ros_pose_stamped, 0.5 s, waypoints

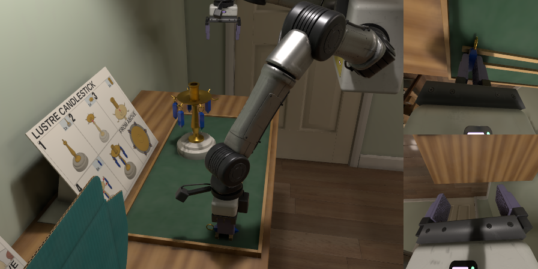R 494 -3 287, 2 3 -100, 99 15 3, 94. L 378 687 40, 0 0 -100, -1 -100 0, 12. Base. Camera 286 1350 676, 18 -84 -50, -98 -20 -3
right_pose: {position: {x: 0.4938, y: -0.0029, z: 0.2871}, orientation: {x: -0.651, y: -0.759, z: -0.021, w: 0.002}}
right_gripper: {position: 0.0940}
left_pose: {position: {x: 0.3785, y: 0.6869, z: 0.0397}, orientation: {x: 1.000, y: -0.003, z: -0.001, w: 0.001}}
left_gripper: {position: 0.0121}
base: {forward: 0.0000, left: 0.0000, turn_left: 0.000}

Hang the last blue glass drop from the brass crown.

left_pose: {position: {x: 0.3796, y: 0.6826, z: 0.0725}, orientation: {x: 0.998, y: -0.049, z: 0.048, w: 0.002}}
left_gripper: {position: 0.0000}
base: {forward: -0.0002, left: 0.0000, turn_left: 0.000}
